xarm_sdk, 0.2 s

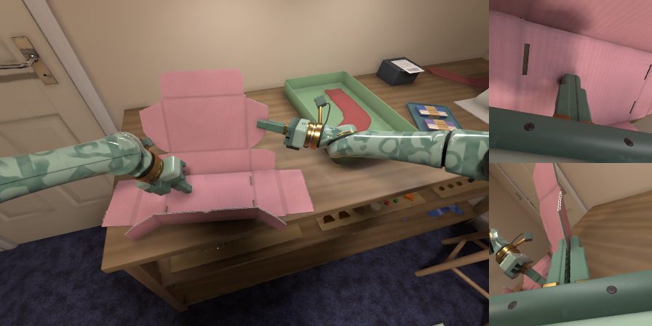R 624 -154 940, 53 85 -1, 78 -49 -39, 3. L 539 72 817, 12 -46 -88, -12 -89 45, 0. Base. Head -11 48. Camera 164 -16 1318, 65 -13 -75, -19 -98 0
right.set_servo_cartesian([624.0, -153.9, 939.6, -91.8, -67.1, -30.5])
right.set_gripper_position(22)
left.set_servo_cartesian([539.0, 72.2, 816.7, 153.2, -9.1, -3.1])
left.set_gripper_position(0)
base.move(0.0, 0.0, 0.0)
head.move(-11.1, 48.4)

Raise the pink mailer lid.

right.set_servo_cartesian([592.0, -147.0, 945.5, -103.8, -78.8, -14.3])
right.set_gripper_position(0)
left.set_servo_cartesian([538.4, 71.9, 811.3, 153.3, -9.0, -3.2])
